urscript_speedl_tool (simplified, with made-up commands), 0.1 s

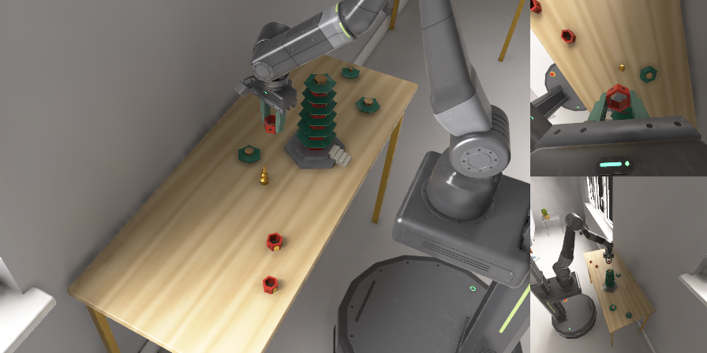R 19 936 1026, 0 100 -1, -67 0 74, 38. Base. Camera 1852, 0 74 67, 100 0 0

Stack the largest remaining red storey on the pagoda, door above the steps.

speedl(in_tool([-0.198, 0.002, -0.131, 0.02, 0.03, -0.43]), a=5)
rq_move(185)
set_base([0.000, 0.000, 0.00])
